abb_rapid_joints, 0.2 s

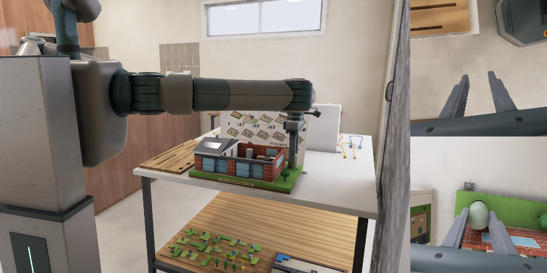R joints 84 69 -91 73 -90 83 -75, 594 -631 61, 0 0 -100, -99 17 0, 38. L joints 116 38 -115 122 -77 72 -18, 499 169 178, 0 0 -100, -99 11 0, 39. Torso joints 687. Base. Camera -701 -643 478, 92 29 -25, 29 -96 -2
T_ROB_R: MoveAbsJ [83.7,68.6,-91.2,73.4,-90.0,82.6,-75.4], vmax, fine, tool0;
T_ROB_R: g_MoveTo 38.5;
T_ROB_L: MoveAbsJ [116.4,37.8,-115.4,122.4,-76.7,72.4,-18.3], vmax, fine, tool0;
T_ROB_L: g_MoveTo 38.5;
Set_torso [686.5];
Set_base [0.0,0.0,0.0];

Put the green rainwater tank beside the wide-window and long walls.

T_ROB_R: MoveAbsJ [83.1,68.4,-91.3,73.1,-90.1,81.8,-75.5], vmax, fine, tool0;
T_ROB_R: g_MoveTo 28.7;
Set_base [0.1,-0.1,0.0];
